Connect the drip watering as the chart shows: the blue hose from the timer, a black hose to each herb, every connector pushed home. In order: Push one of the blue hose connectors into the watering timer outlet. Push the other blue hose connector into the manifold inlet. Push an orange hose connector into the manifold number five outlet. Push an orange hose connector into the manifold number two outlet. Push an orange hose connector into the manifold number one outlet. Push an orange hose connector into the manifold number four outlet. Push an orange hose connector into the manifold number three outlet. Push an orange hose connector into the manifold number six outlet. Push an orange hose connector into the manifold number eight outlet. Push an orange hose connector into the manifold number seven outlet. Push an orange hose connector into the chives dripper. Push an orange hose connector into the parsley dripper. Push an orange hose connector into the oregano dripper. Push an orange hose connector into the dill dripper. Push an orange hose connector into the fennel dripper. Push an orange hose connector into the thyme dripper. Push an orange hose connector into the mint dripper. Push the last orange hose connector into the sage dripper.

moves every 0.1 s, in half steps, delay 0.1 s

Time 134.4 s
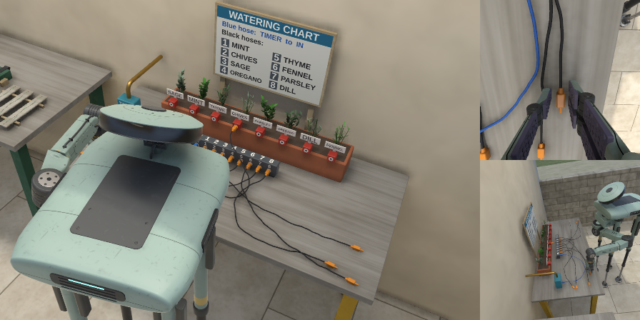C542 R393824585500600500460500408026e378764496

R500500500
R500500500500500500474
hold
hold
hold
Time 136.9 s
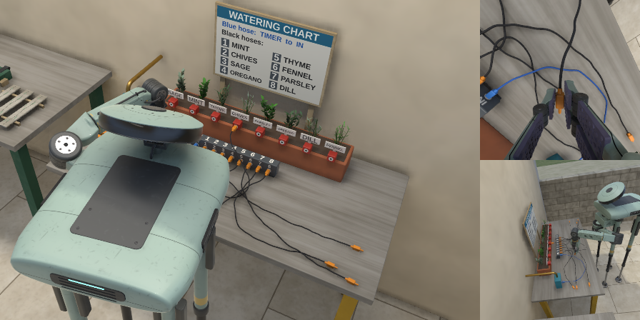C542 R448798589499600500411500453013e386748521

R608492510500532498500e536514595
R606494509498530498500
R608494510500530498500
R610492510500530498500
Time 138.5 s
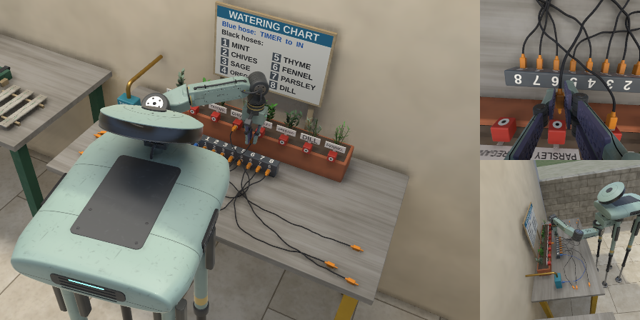C542 R534796604500600499408500539013e447751580

R508510522e509506504
hold
hold
hold
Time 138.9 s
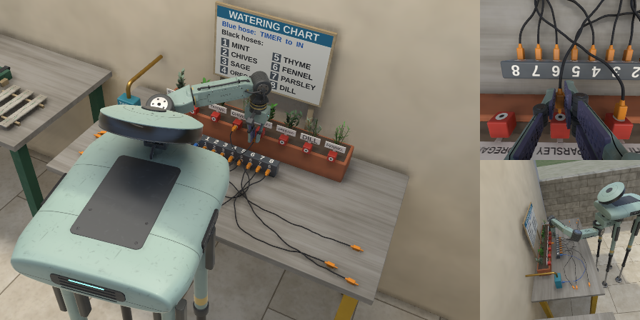C542 R536798607500600500409500541013e450753582

hold
hold
R501500504500502500500
R502500509
R504500511
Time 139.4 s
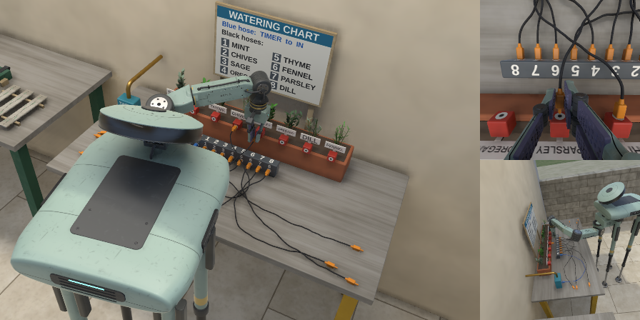C542 R536797608500600500409500542013e450753582

R505500513
R507500516
R507500516
R509500518
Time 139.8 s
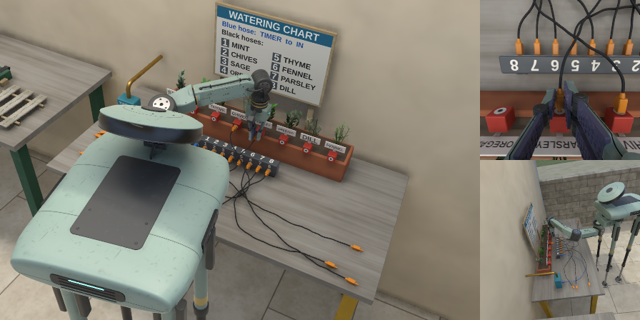C542 R537797611500600499409500542013e453754582

R509500518
R507500516
hold
R503500505504500499500
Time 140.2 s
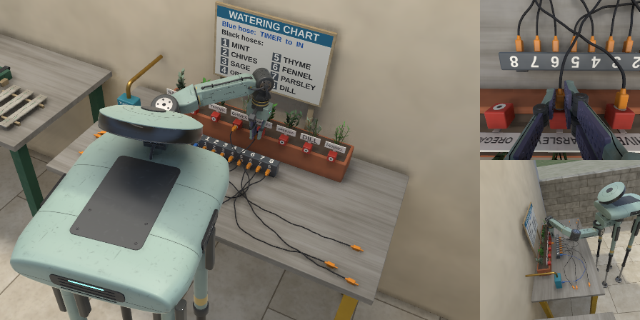C542 R537797612499600498409500542013e455754583

R500500500
R498500500
hold
R500500500
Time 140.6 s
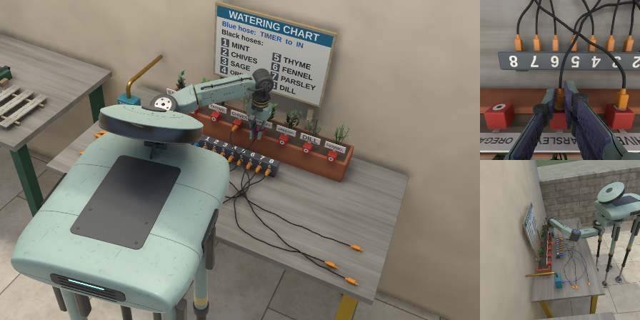C542 R537797612500600500409500542013e454754583

hold
R500500500500500500514
R500500500500500500513
hold
hold
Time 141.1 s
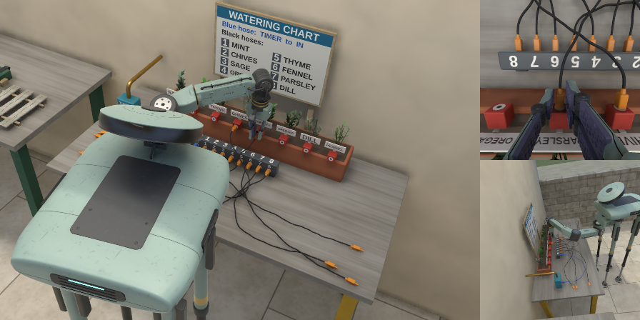C542 R537797612500600500409500542021e454754583

hold
hold
R500498500
R498484498
R502470492500502500500
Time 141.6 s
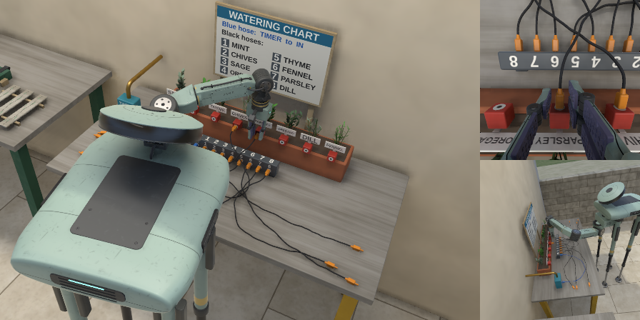C542 R537796612500600500409500542026e454753582

R514462470500514500500e511478494
R533468446500526500500e520476494
R553486427500532500500
R566506417500534500500
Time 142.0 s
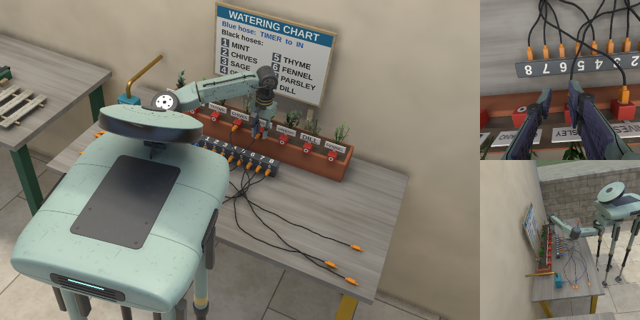C542 R542790604500600500415500553026e456750582

R568518416500534500500
R569520412500536500500e556504503
R568518414498534500500e557504501
R568518414498534500500e566504499
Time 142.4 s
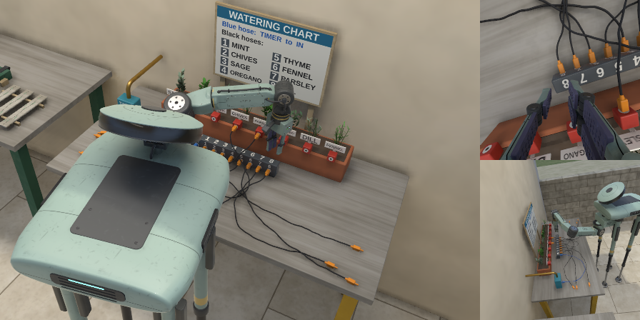C542 R556793586500600501431499572026e466751582

R568518416498534500500e568508497
R569518412500536500500e573510494
R569518412500536500500e578508489
R569518412500536500500e578508485
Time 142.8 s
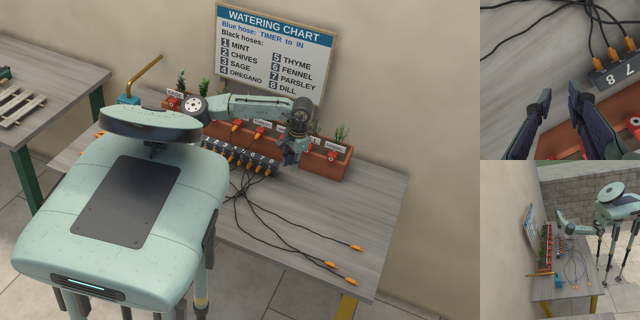C542 R572798565499600500454499589026e485752581

R568518414498534498500e579510481
R568518414498534498500e580512477
R570518414500536498500e584512470
R568518414500536500500e585512464
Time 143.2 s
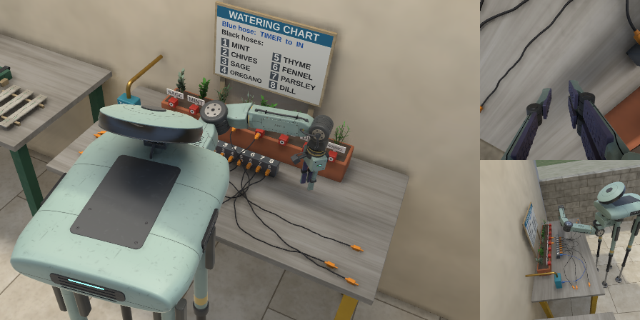C542 R585801550500600500475500597026e498754578

R568518414500534500500e582512459
R568518416498534498500e580512455
R568518414498534498500e577514450
R566518413500534498500e577514444
